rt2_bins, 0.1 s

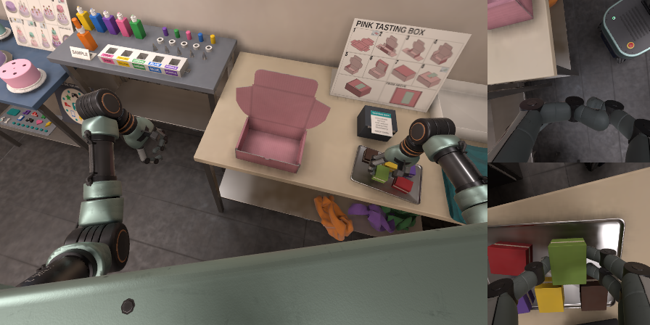R 405 -537 51, 0 0 -100, 53 85 0, 38, tips 0 -28 145, 12 27 147, -12 27 147. L 537 196 140, 5 -35 -94, -82 52 -23, 5, tips 0 30 138, 12 22 98, -12 -6 141. Base. Camera 120 -10 747, 49 -6 -87, -13 -99 0

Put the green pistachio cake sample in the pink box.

0 130 135 140 128 128 129 209 128 128 128 128 128 128 128 128 128 128 128 128 128 128 128 246 128 128 128 128 128 128 128 128 128 128 128 128
